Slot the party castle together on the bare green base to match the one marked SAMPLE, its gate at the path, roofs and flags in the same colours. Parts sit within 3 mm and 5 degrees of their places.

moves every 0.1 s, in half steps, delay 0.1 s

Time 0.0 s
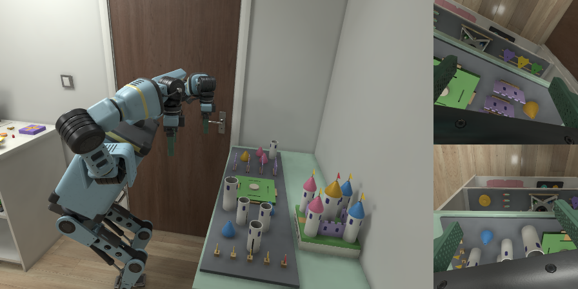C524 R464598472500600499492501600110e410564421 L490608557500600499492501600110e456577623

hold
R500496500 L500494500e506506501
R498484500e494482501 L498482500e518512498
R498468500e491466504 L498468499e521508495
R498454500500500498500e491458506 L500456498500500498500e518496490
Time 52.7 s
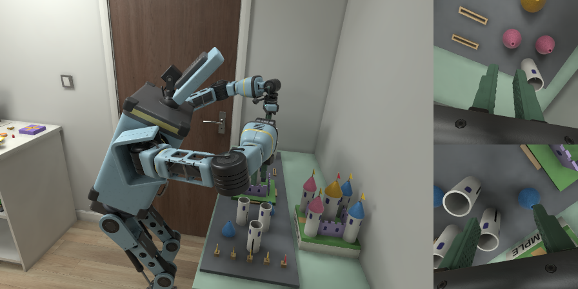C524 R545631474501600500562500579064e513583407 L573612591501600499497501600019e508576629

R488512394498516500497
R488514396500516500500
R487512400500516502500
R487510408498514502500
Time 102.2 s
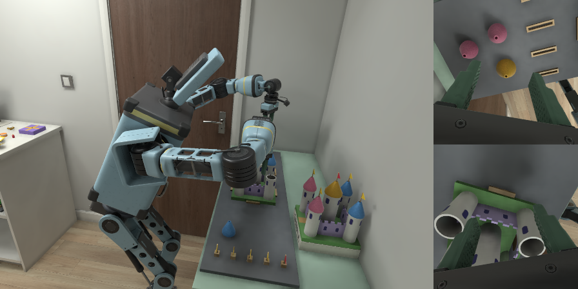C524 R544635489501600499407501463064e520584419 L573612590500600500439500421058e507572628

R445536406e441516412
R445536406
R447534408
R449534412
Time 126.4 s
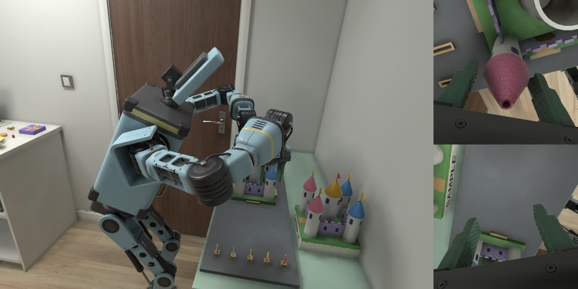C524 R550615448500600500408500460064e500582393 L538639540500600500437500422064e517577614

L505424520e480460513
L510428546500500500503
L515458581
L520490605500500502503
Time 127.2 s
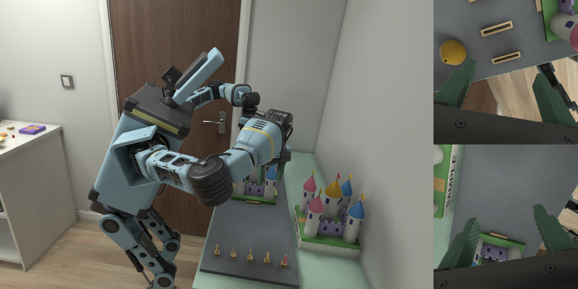C524 R550615448500600500408500460064e500582393 L544626572500600500437500422069e503576635

L520524609e450526552
L519538599
L513554579
L508564552
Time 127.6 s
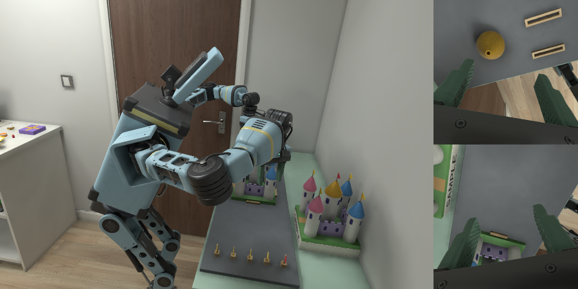C524 R549615448500600500408500460064e500582393 L549635597500600499437500422073e490583648

L505562528
L502552512500500500500
L500536504
L500522500
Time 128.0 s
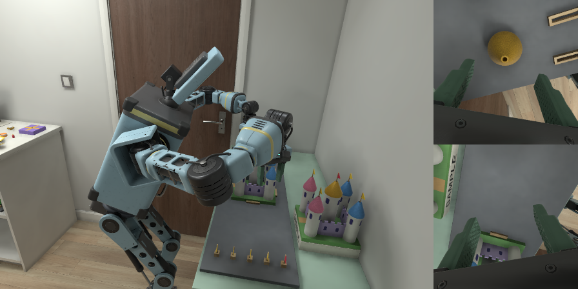C524 R550615448500600500408500460064e500581393 L549646601500600499437500422073e489588650

hold
hold
hold
L500520500
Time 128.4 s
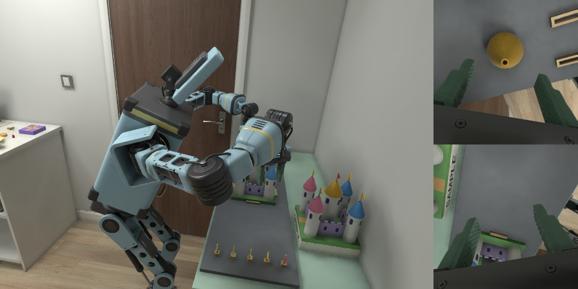C524 R550615448500600500408500460064e500581393 L549647601500600499437500422073e489589650

L500542502
L500556502
L500560500500502500496e506516498
L500560500e508514496
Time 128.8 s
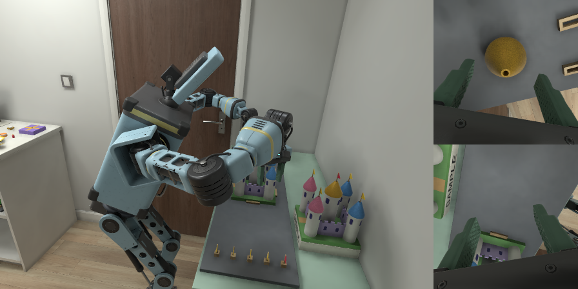C524 R550615448500600500408500460064e500582393 L549659601500600499437500423072e490592650

L500552500e502514500
L498538500500500498496
L500528500
L500516500500500500496
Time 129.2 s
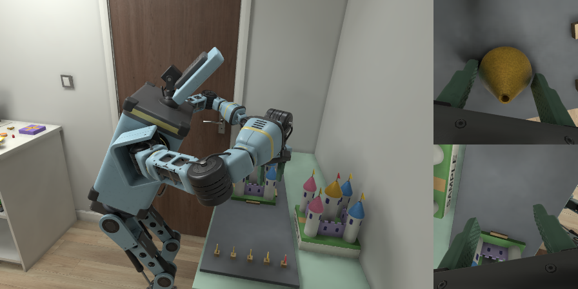C524 R550615448500600500408500460064e500581393 L549667601501600500436500423065e491595649

hold
L500500500500500500496
hold
L500500500500500500496
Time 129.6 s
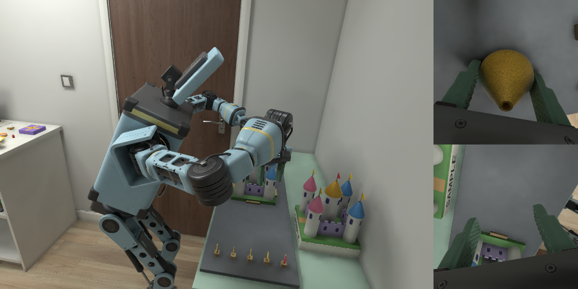C524 R549615448500600500408500460064e500582393 L550669601501600500436500423058e491595649

hold
L500496500
L500478502500498500506
L500454500
L502426494
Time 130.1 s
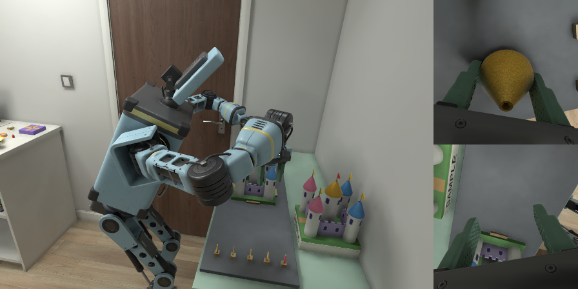C524 R550615448500600500408500460064e500582393 L550663601501600500437500422057e490594650

L502406486
L503398468e512458486
L502402448e525452475
L503418426
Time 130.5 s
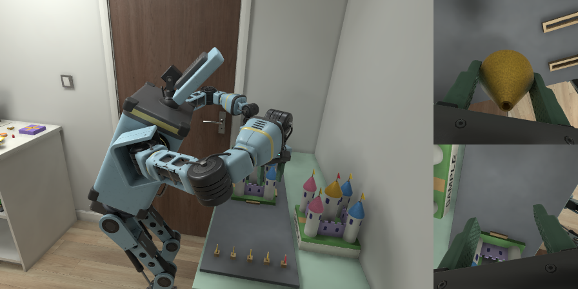C524 R549615448500600500408500460064e500582393 L550645596501600500437500422057e491588648

L505434408
L504452396
L504462392e554464432
L504466390
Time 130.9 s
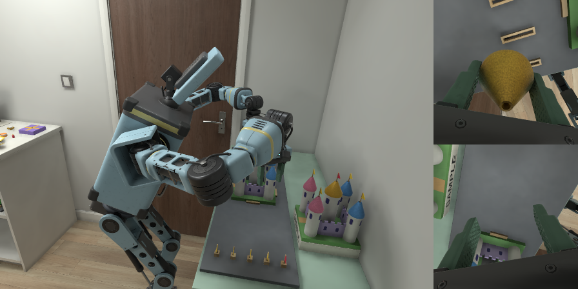C524 R550615448500600500408500460064e500582393 L551630572500600500437500422057e504577634

L504466390
L506466388
L506466388
L504466390e535472405
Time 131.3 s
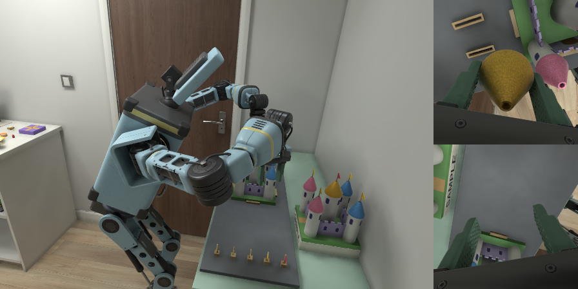C524 R550615448500600500408500460064e500582393 L551623551500600500437500422057e512573621

L504470392500500500500e527474405
L503482400e523486411
L503500412e519496421
L502522440
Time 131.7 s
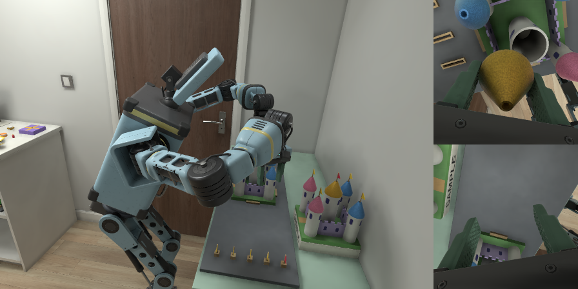C524 R550614448500600500408500460064e500582393 L552618525500600500437500422057e520568595

L501542466
L500538488
L500530498
L500516500
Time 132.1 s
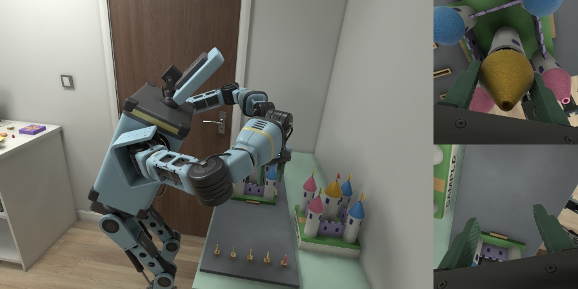C524 R550615448500600500408500460064e500582393 L552626521500600500437500422057e521571592

hold
hold
hold
L496504502500502502500
L494508502
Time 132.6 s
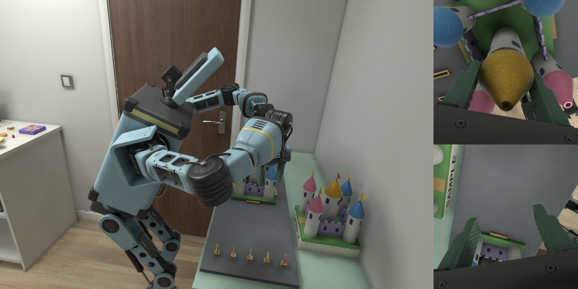C524 R550615448500600500408500460064e500582393 L552627521500600500437500422057e522572592

L496510502502502500500
L498510502
L498510500
L500510500
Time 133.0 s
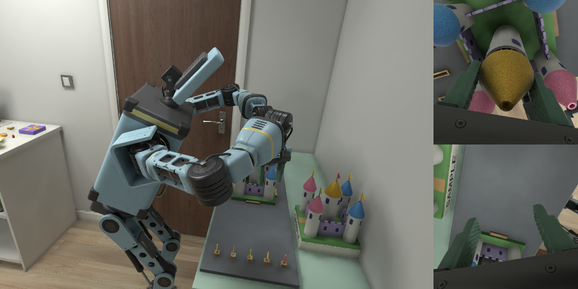C524 R550615448500600500408500460064e500582393 L551629521499600501436500423057e522573592

L500510500
L500510500
L502512500
L502512500
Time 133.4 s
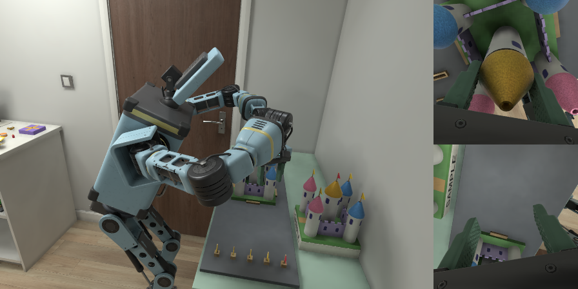C524 R550615448500600500408500460064e500582393 L551632521499600501436500423057e522574592

L500508500
hold
hold
R499512484502508500496 L500500502500500502517
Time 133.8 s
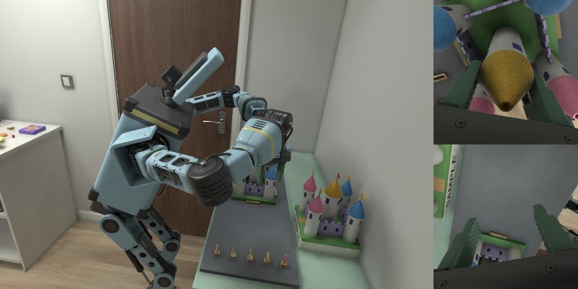C524 R550615448500600500408500460064e500582393 L551633521500600501436500423057e523575592

R499522468502516500500
R499518476 L500502498500500500500
R500506492500504500500
hold
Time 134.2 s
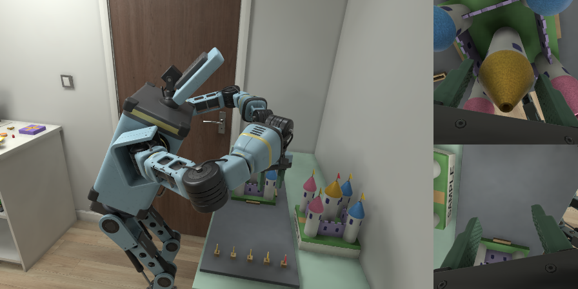C524 R549618444500600501406501467060e497584390 L551633521499600500436500423074e523575592

L500500502
hold
hold
R499526464502516500488 L500478498
R496554428506534500475 L502452500
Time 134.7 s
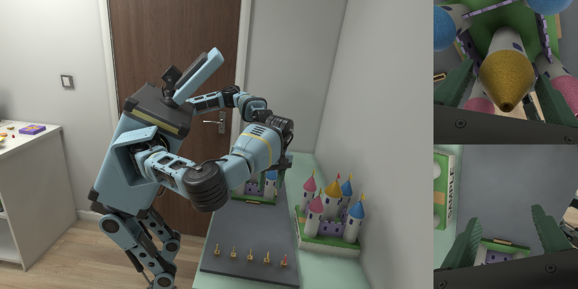C524 R549618443500600501405501469060e495585389 L551633521499600501436500423074e522574592

R495566408506542502500 L504428508
R495566408506542502480 L509418526500498498500
R497564422506540500500e445520468 L520434563
R496562434504534500500 L529460593500496500500
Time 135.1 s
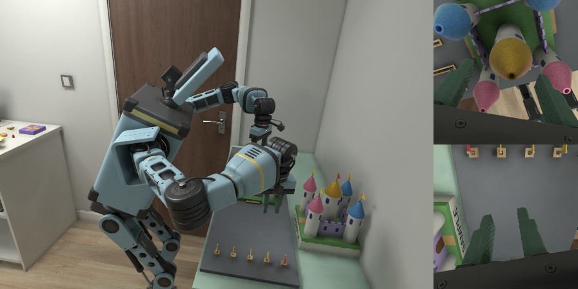C524 R548633423500600506400500500026e482592380 L553617525500600500436500423074e519568597

R499558456502522502500 L534482607
R499556474500512502500 L534496609500496500500
R500542488500506500500 L534498609500494500500
R500526496500502500497 L532498609e472506563
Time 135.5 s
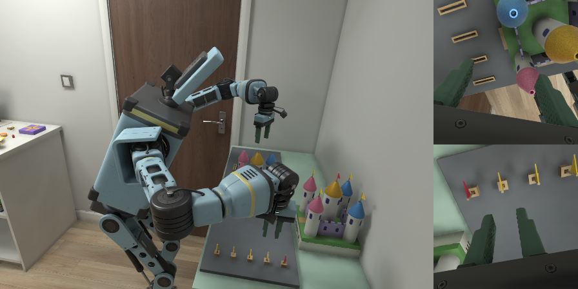C524 R548645415500600507401499514026e478595378 L559613546500600500438500421074e516569609

R500514500500500500497 L534496611500496500500
R500504500 L534496607500494500500
L531496599
L527498587500496500500
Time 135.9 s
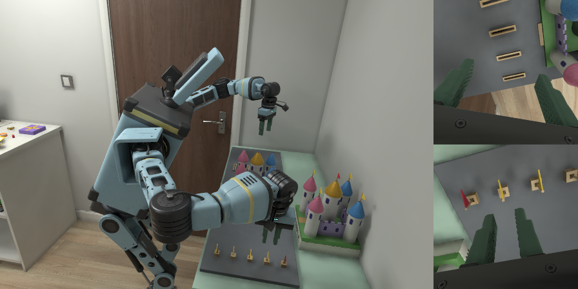C524 R548648415500600507401499515023e478597378 L568612573500600499442499419074e509571624

L524498573
L518500559
L513500542500498498500
L509498526
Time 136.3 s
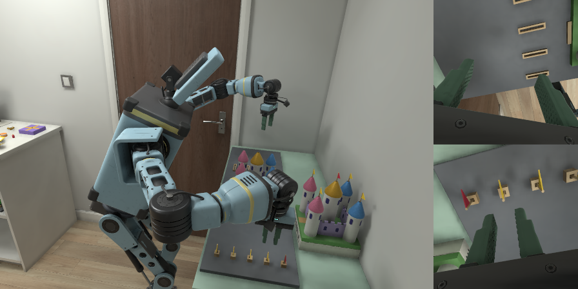C524 R548648415500600507401499515023e478597378 L572612587500600499443499418074e508573627

L506498514
hold
hold
hold
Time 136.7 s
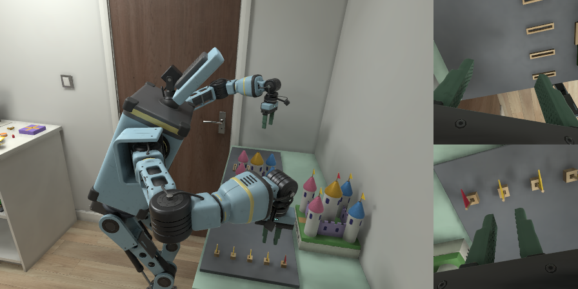C524 R548648415500600507401499515023e478597378 L573612591501600499444499417074e507573629

R500520500
R502542500498498500500
R502554500
R502554500
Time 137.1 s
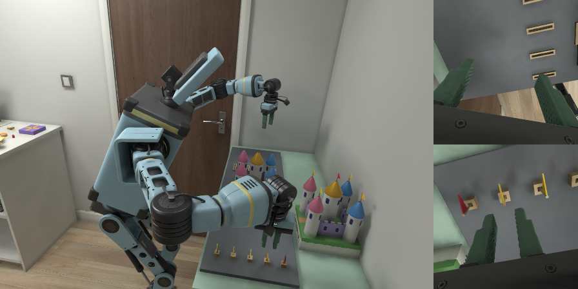C524 R548656415500600507401499514023e479599378 L573612591501600499444499417074e507573628

R500544500
R500530500
R498514500
R500504500
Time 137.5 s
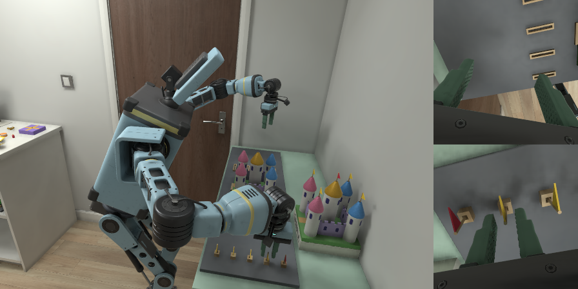C524 R548663415500600507401499514023e479600378 L573612591501600499444499417074e507573628

hold
R500500500500500500477
hold
hold
hold
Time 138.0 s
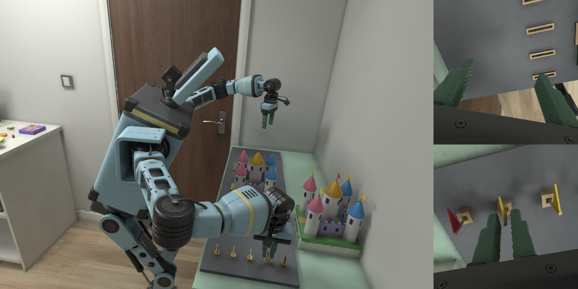C524 R548663415500600507401499514003e479600378 L573612591501600499444499417074e507573628

R500496500
R500480500
R500460500e496484498
R500434506e500476500
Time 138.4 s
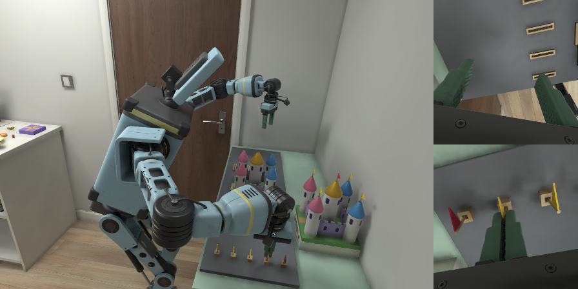C524 R548660415500600507401499514003e478599378 L573612591501600499444499417074e507573628

R502412514
R505406532500498500500
R508410552 L500502500
R514424573498500502500
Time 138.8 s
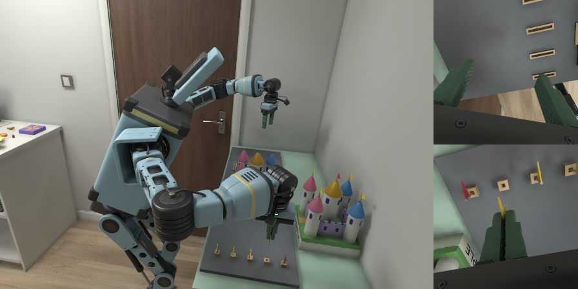C524 R549643418501600507401500514003e480595379 L573612591501600499444499417074e507573628

R517440587e557470534
R519458599498500500500e563472542
R520468603e566476550
R520472605498500500500e566476556
